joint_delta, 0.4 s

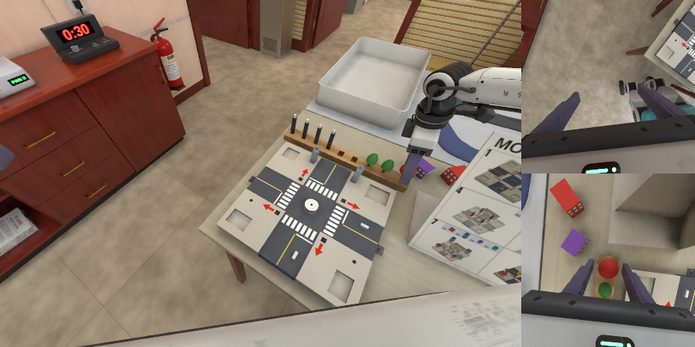R joints 99 59 -121 80 -87 78 -29, 460 -471 860, -14 -16 -98, -75 66 0, 62. L joints -8 123 32 112 129 -95 36, 341 334 1163, 0 0 -100, 0 -100 0, 128. Torso joints 383. Base. Camera 144 -9 1344, 60 -8 -80, -13 -99 0

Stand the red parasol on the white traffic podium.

R500500500500500500500468 B500500500
